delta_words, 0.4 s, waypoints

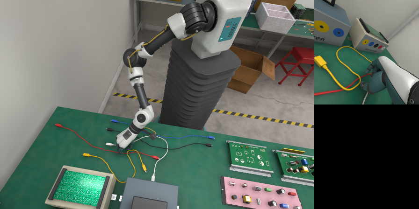R -105 848 346, -13 99 -11, -74 -17 -65, 15, tips 15 26 124, 15 68 125, 6 44 74, -10 41 66, -22 39 59. Base. Camera 870, 6 78 62, 100 -8 0

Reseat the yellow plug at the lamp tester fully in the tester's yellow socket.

R right 15 up 44 near 8 tipnear 1 tipright 2t500500500i499500500m500500500r500500500l500500500 B500500500
